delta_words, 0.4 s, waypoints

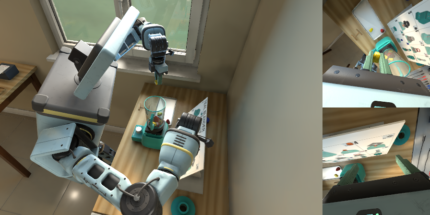R 110 755 426, 1 100 1, -15 1 -99, 108. L -7 659 795, 1 100 0, 47 0 -88, 18. Base. Camera 1005, 1 74 68, 100 -1 0

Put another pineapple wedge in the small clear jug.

R right 0 tipaway 0 L left 13 up 12 near 92 tipaway 0 close 2 B500500500
